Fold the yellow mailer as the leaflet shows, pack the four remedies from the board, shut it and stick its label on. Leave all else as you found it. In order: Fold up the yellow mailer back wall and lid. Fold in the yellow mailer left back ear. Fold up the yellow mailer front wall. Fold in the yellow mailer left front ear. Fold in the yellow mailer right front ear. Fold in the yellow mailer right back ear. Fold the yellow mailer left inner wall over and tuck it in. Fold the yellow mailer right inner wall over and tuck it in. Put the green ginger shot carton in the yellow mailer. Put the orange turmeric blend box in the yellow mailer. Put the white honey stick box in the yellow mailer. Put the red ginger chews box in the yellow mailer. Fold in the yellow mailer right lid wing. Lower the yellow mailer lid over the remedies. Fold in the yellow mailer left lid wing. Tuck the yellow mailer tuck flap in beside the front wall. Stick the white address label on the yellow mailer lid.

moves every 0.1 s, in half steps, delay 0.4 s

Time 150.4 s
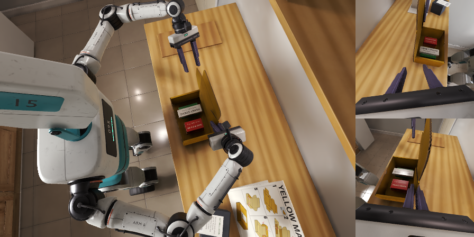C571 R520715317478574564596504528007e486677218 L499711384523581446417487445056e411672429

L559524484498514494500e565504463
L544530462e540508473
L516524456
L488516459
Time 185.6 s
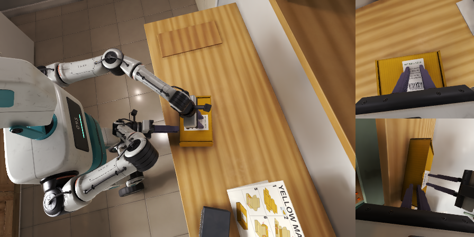C571 R480735315593537507537407503013e457657274 L507729321530595499498500400034e425664364

L462502500499500508500
L460500501501500507500
L470500501
L487500500500500503500
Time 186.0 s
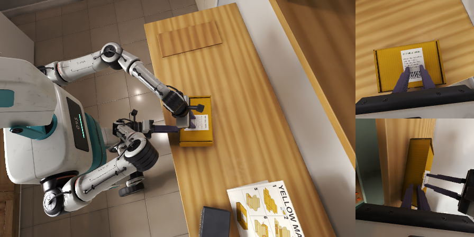C571 R480735315592537507537407503013e457657274 L497729322525597500499500400034e424662370

hold
hold
hold
hold
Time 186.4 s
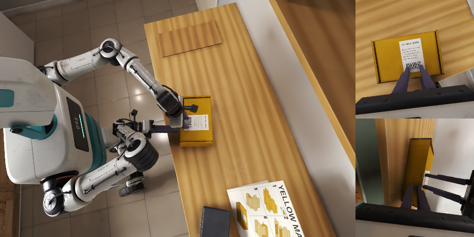C571 R480735315592537507537407503013e457657274 L490729322522598500499500400034e423662375

L500504500
L500506500
hold
hold
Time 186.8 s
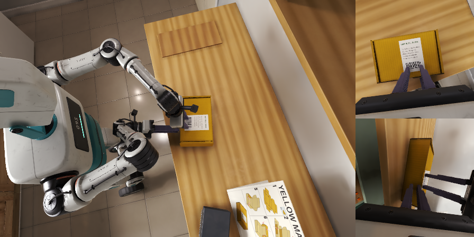C571 R480735315592537507537407503013e457657274 L490729321521598500499500400034e423662375

R483492495500500503537 L500496500500500500516
R469480487499502506500 L501484502
R483466462500504513500 L499452506
R508458440499504521500e516434411 L498426514
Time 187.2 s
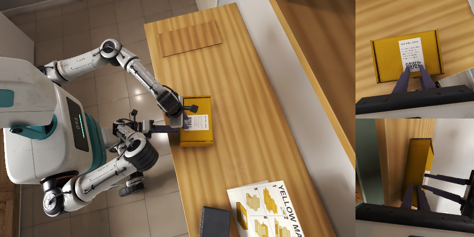C571 R480735316592537507537407503013e457657274 L490730321521598500499500400034e423662375

R521452430499504524500 L497426538
R522452429499506524500 L497442564
R521452430497506525500 L495454581e473478552
R521452430497506525500 L495460583e471478551
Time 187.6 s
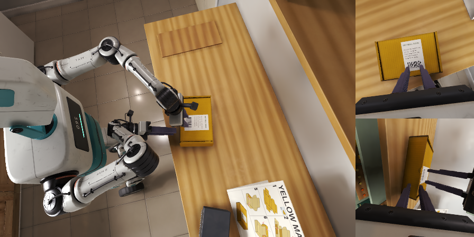C571 R476731312590542506542409502028e458654270 L490725322521598500499500400034e422660375

R519450428500506526500 L495460583e472484548
R517454435500506523500 L495462583e472486542
R510472461500504513500 L495462583
L495464578
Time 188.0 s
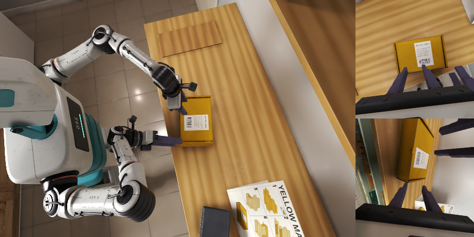C571 R481719294579561502561420502050e459639241 L489710337521598500499500400050e418653383

L497478551
hold
R500500497500500500500
R502500499
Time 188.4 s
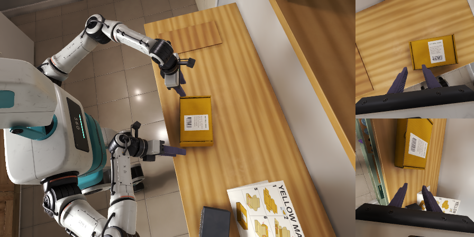C571 R484711283571571500571429499050e452635216 L488701355521598499498500400050e412650393

hold
hold
hold
R499500498
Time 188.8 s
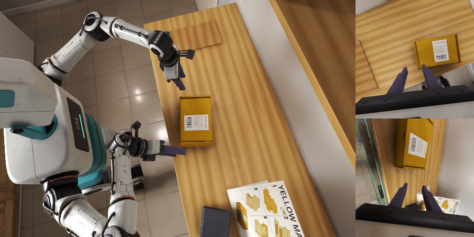C571 R484711283571571500571429499050e452635216 L488700359521598500499500400050e410650396

hold
hold
hold
hold
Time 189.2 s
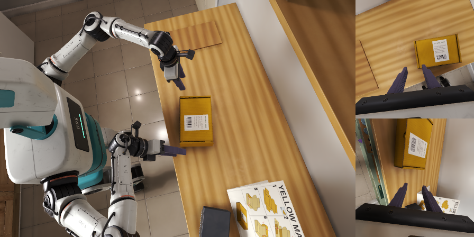C571 R484711283571571500571429499050e452635216 L488700359521598500499500400050e410650395

hold
hold
hold
hold
